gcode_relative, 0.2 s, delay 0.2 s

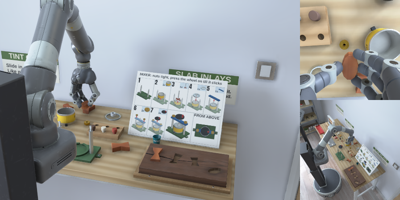R 621 223 110, 1 0 -100, -13 99 0, 28, tips 0 -26 175, 30 14 178, 0 25 178, -30 14 178. Base. Camera -691 -768 833, 82 40 -40, 45 -89 3

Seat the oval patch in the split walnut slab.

G91 G1 X-7.0 Y-57.3 Z0.5 A0.3 B-0.3 C-4.3 S12.9
